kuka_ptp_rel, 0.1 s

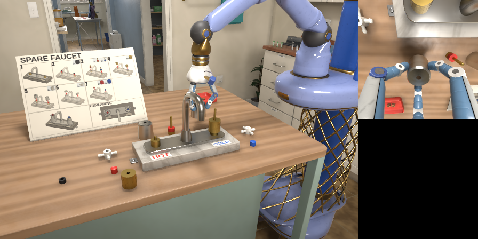R joints -10 50 -7 72 7 57 32, 636 57 933, 2 0 -100, 86 -51 1, 45, tips 0 -30 146, 27 15 146, -27 15 146. Torso joints 580. Base. Camera 1046 881 1290, -34 -84 -41, -93 38 -1

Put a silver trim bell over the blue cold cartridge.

PTP_REL {A1 -1.23, A2 -0.75, A3 -0.11, A4 -2.15, A5 -0.19, A6 2.89, A7 1.46}
GRIP(30.3)
